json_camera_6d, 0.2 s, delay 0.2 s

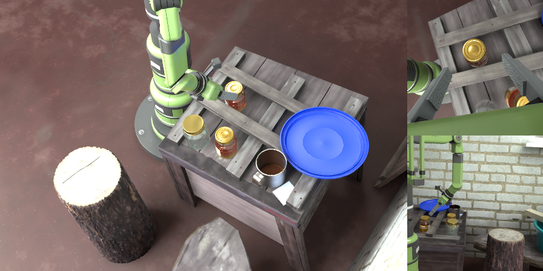R 54 -146 1350, 52 0 85, 73 51 -45, 94. Camera 1756, -3 -49 -87
{"arm": {"position": [0.054, -0.146, 1.350], "rotation": [0.437, -0.859, -0.268, 0.734, 0.512, -0.446], "gripper": 0.094}}

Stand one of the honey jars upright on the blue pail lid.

{"arm": {"position": [0.059, -0.148, 1.358], "rotation": [0.448, -0.845, -0.292, 0.715, 0.534, -0.451], "gripper": 0.094}}
